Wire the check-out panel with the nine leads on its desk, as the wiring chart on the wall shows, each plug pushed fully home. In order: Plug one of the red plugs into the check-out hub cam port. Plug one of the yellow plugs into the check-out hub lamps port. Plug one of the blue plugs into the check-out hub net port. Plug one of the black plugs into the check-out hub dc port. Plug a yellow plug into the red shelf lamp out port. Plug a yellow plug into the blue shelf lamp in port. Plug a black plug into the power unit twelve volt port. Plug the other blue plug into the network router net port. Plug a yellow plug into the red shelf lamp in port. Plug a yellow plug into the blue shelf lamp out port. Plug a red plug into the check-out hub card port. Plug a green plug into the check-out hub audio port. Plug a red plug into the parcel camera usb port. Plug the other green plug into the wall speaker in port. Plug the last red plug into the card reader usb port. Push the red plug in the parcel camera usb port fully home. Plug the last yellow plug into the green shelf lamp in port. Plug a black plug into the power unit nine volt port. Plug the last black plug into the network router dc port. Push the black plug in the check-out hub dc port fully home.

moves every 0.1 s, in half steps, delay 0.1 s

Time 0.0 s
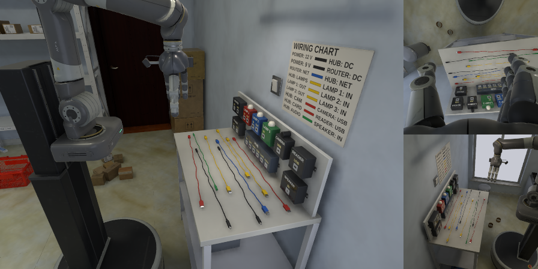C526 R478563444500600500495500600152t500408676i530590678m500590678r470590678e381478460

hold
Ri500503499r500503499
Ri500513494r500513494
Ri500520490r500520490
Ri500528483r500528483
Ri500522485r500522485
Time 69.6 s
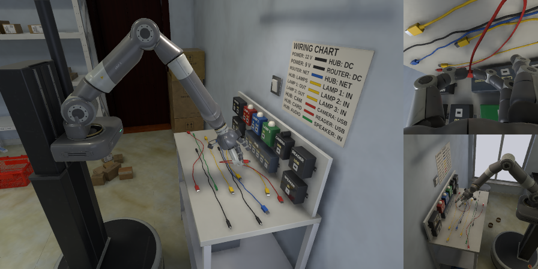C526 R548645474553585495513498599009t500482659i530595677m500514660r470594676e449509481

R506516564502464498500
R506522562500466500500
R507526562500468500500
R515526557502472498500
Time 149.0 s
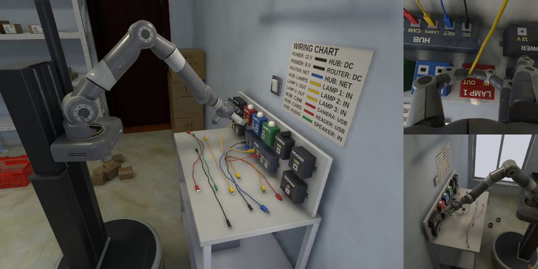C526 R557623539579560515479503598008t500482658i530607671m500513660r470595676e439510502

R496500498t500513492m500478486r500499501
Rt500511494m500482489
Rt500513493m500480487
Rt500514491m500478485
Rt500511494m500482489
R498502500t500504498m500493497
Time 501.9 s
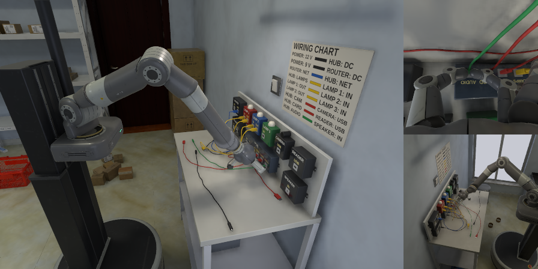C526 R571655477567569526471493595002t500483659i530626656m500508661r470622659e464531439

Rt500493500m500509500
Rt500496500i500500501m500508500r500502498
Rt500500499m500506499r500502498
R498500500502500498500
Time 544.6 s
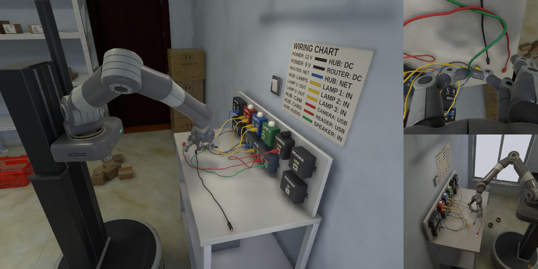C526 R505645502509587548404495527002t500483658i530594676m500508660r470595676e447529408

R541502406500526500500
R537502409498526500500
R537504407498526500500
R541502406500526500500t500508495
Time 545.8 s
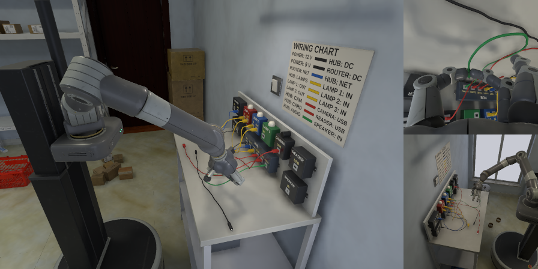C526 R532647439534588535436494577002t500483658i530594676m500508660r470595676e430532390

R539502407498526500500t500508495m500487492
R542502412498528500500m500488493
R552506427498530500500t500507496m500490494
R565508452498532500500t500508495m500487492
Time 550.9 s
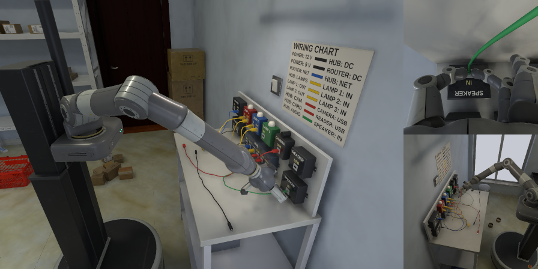C526 R581655430570569518480494598007t500481658i530594677m500511661r470595677e455547406

R498502500501498494500t500498499i500522487m500507499r500517491
R498502498501498492500t500501499i500523486r500519489
R498504500501500492500t500502500i500516489r500515489
R498504500501500494500t500502500i500510492r500512490
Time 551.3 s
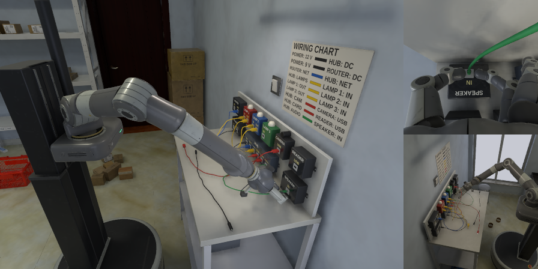C526 R581655430573565519479495598017t500478658i530617664m500518660r470614666e454548404

R500504500501498494500r500509492
R500504496501498494500i500503497r500507494
R500502498502500496500i500503497r500503497
Ri500504496r500505496
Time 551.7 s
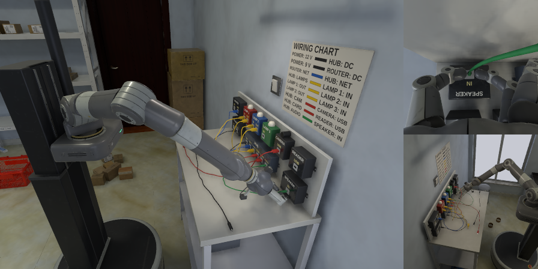C526 R581656430576562521478495597016t500480658i530622660m500518660r470621660e453550402

hold
Rr500505496
Rt500504500i500503497m500496500
Rt500505500m500495500
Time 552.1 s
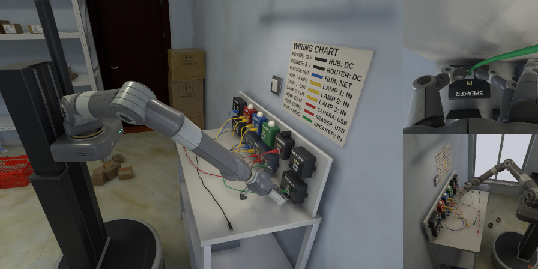C526 R581656430576562521478495597015t500480658i530622660m500518660r470624658e453550402

Rm500495500
Rt500504500m500495500
Rt500499500m500495500
Rm500495500
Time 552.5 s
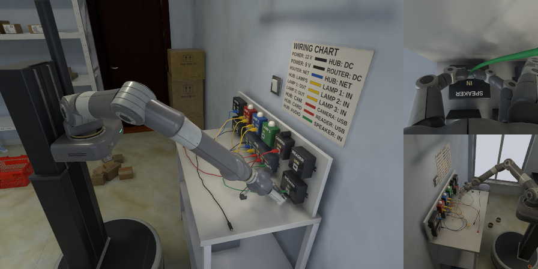C526 R581656430576562520478495597005t500484658i530621661m500512660r470625657e453550402

Rt500500499m500499499
Rt500506497i500502498m500492495r500498502
Rt500512493i500499501m500485489r500494505
Rt500516491i500495504m500478485r500493506
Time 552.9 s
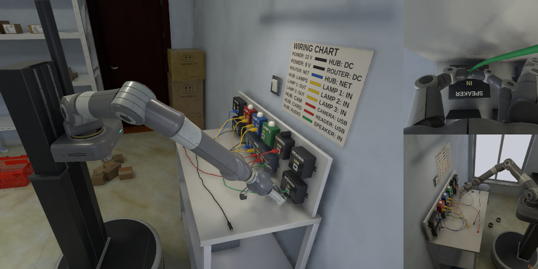C526 R581656430576562521478495597003t500484657i530620661m500510660r470624658e453550402

Ri500493505r500492506
Ri500492506m500477485r500492506
Ri500492505r500492506
Rt500515491i500492505m500476484r500492505
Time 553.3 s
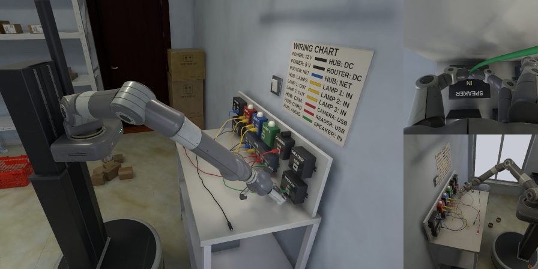C526 R581656430576562520478495597002t500485658i530612667m500510660r470614666e453550402

Rt500516491i500494504r500492505
Ri500493504r500492505
R504498503t500516490r500492505
R509496505
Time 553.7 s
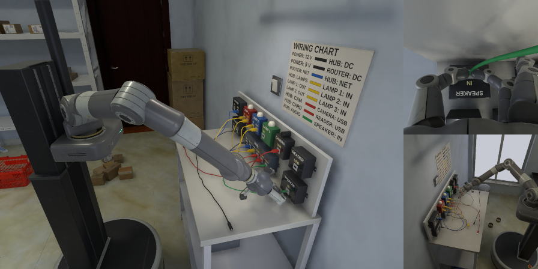C526 R580656430576562520478495597002t500485658i530603673m500511660r470604672e453550402

R513496506i500497501m500475483
R515496508
R517496510i500497501
R522496511i500496502
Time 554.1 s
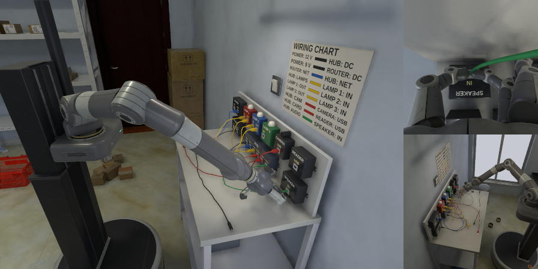C526 R581656430576562520479494598002t500485658i530599675m500511660r470600675e453550403

R524496511
R521496509
R519496510
hold
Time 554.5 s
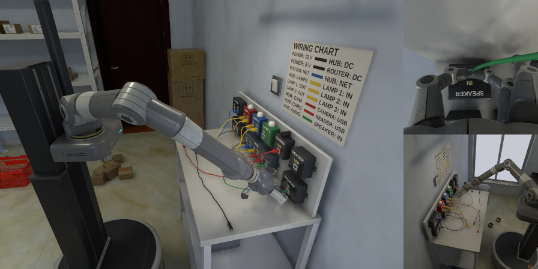C526 R582656430576562520479494598002t500485658i530595676m500511660r470600675e454551403

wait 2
R515498508
R509498505
R504500502
R500502500
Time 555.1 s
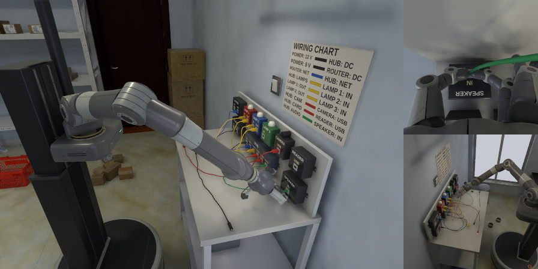C526 R582656430576562520478494597002t500485658i530595676m500511660r470600675e454551403

R498502500
hold
hold
R500502500t500516490m500476483
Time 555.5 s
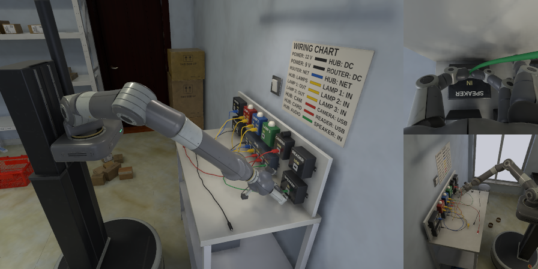C526 R582656430576562521478495597002t500485658i530595676m500510661r470600675e454551403

Rt500510493i500507496m500483488r500506496
R500500500t500499499i500517491m500499496r500517489
Rt500492501i500527482m500510499r500518488
Rt500490501m500512500r500516489
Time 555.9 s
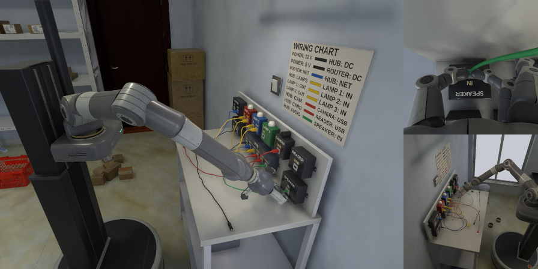C526 R582656430576562521478495597003t500484658i530607670m500511659r470610668e453551402

Rt500491500i500513489m500512501r500511491
Rt500496500m500505501
Rt500499499
hold
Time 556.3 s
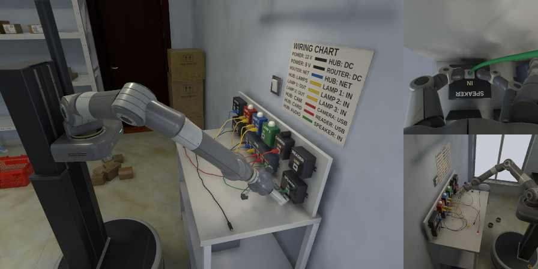C526 R582656430576562521478495597023t500476658i530624657m500522660r470624658e453551402

Rm500499500r500501499
R498498500
R494490499
R488482497
R485476496499498506500
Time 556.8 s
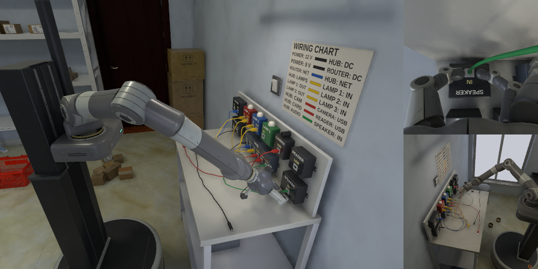C526 R581655430576562521478495597022t500476658i530624657m500522660r470625657e453550402

R485474496497496512500
R485472496496496519500
R485470496495496525500
R485470496493494527500
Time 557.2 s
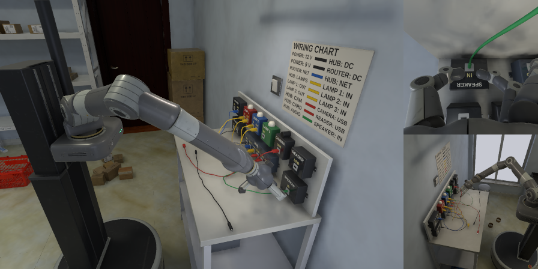C526 R577649429569570521476495597022t500476658i530624657m500521660r470625657e450545401

R483472496495494527500
R488476497497496523500
R492482499496496519500
R494488501497496512500
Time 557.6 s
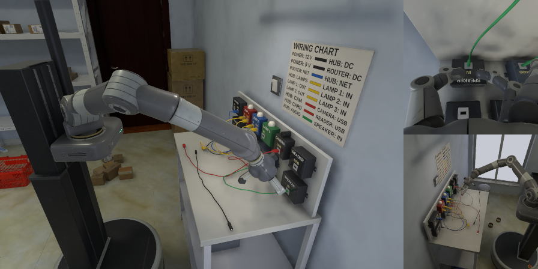C526 R574644428554581520474494596022t500476658i530624657m500521660r470625657e449542401

R496492498499498508500
hold
R500498500500500502500
R498500500
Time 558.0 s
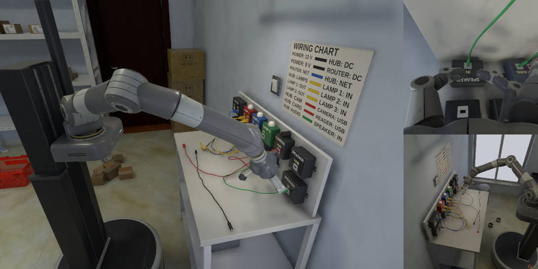C526 R573642428550584520473493596022t500476658i530624657m500521660r470625657e450542403

hold
hold
hold
R491490507500498500500
R482478514500494500500
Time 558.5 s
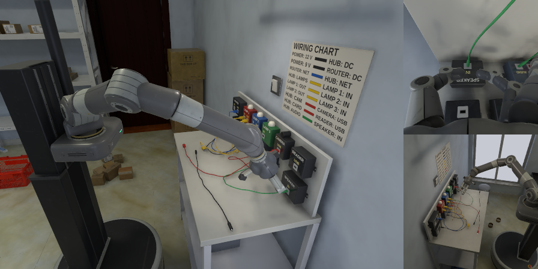C526 R573642428550584520473493596022t500476658i530624657m500521660r470625657e450542403

R469464524498490500500
R455454532498486502500
R447442541500484502500
R441436543502482500500
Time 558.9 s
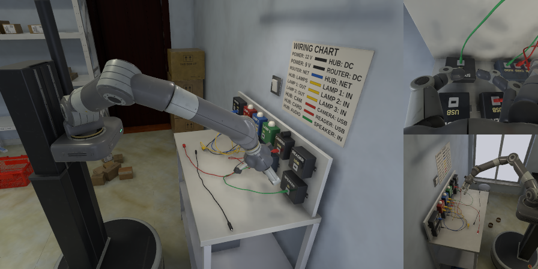C526 R566635433548585523466494594022t500476658i530624657m500521660r470624657e445534402

R437434548500480500500e450456484
R436434550500478502500r500504496
R437436548500478502500
R438440550500478502500r500501500
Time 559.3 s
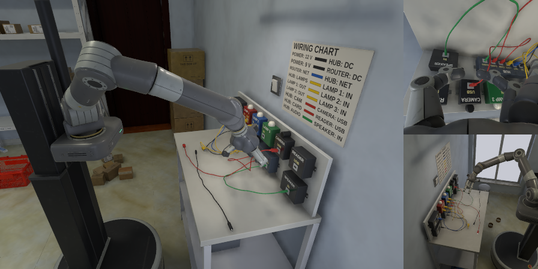C526 R553621443544585529453494588022t500476658i530624657m500521660r470624657e434523400

R437454560502476502500
R438470570502472502500
R439486576500470502500
R441496580500470502500
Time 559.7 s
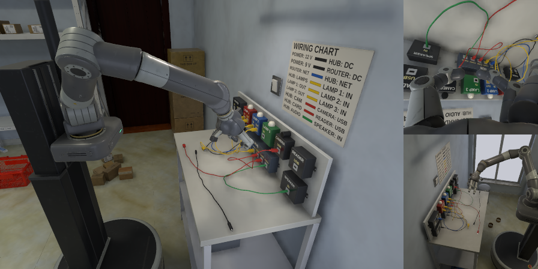C526 R538610457538585536438494578022t500476658i530624657m500521660r470625656e426516399

R442498584500468502500
R441500582500468500500
R441500582500470500500
R441500582500470502500
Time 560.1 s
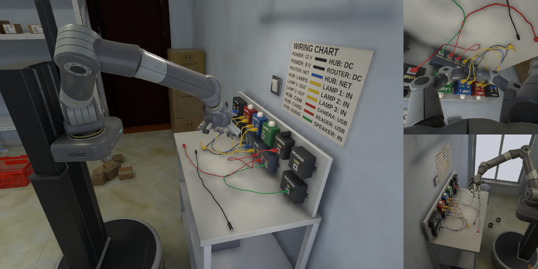C526 R525610475529586543422495562022t500476658i530624657m500521660r470625657e425515399

R442500584500468502500
R439500582500468502500
R439500582500470500500
R442500584500470500500
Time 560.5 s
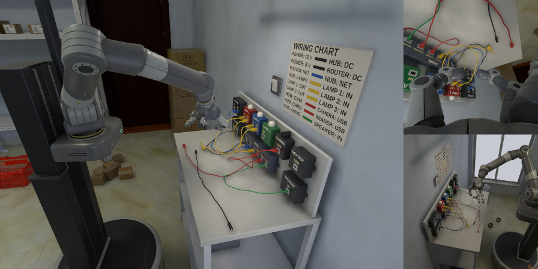C526 R511610493517586548409495542022t500476658i530624657m500521660r470625657e428515402

R441504582500470502500
R441510580500470502500
R442526573500472500500
R444544569500474500500
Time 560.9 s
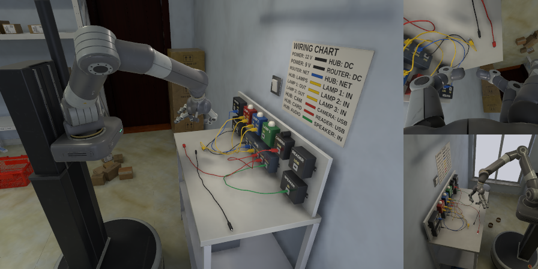C526 R498611511506586550402495520022t500476658i530624657m500521660r470625657e434516406

R449560563500476500500
R452570556500478500500
R452572554500480500500
R450570552500480500500
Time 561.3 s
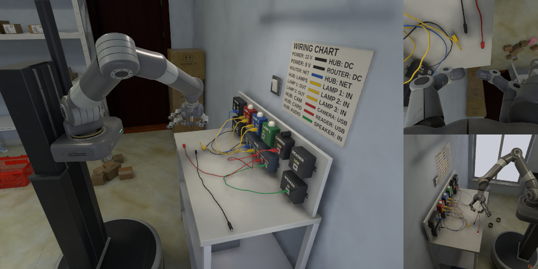C526 R486624526497586550400495502022t500476658i530624657m500521660r470625657e445521413

R452570552500480500500
R457568547500482498500
R470562534500488498500
R480554521500492500500
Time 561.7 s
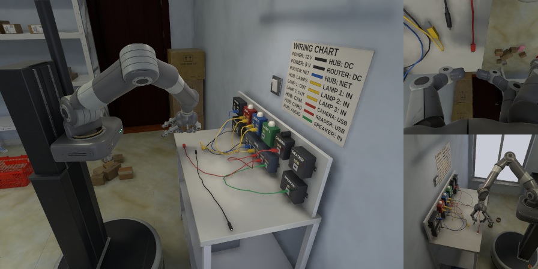C526 R476639537489587549401495486022t500476658i530624657m500521660r470625657e456528423

R493540507
R498526500
R500514500
R500508500
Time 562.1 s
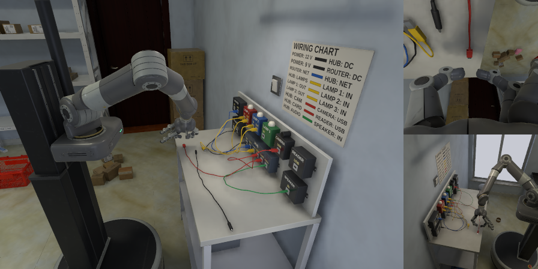C526 R473649540487587549402495483022t500476658i530624657m500521660r470625657e461533428

hold
hold
hold
R500514500
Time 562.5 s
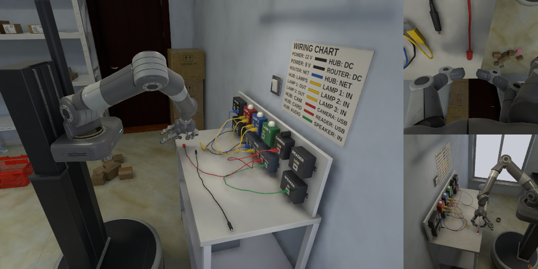C526 R473650540488587548402495483022t500476658i530624657m500521660r470625657e461533428

R500530498
R500542500
R500550498500498500500
R500546500
